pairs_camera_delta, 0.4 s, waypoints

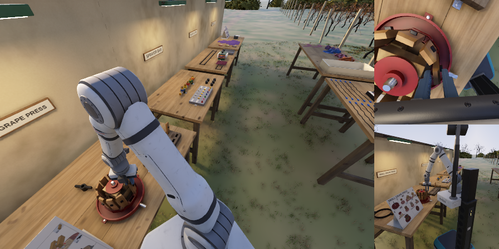R -291 291 714, 0 74 67, 99 -9 10, 19. Base. Camera 844, 0 -75 -67

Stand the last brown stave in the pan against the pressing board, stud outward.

position x=+16 y=-64 z=+10 rotation rx=+0.0 ry=+2.2 rz=+2.0 grip=+5 | base forward=+0 left=+0 turn_left=+0.0
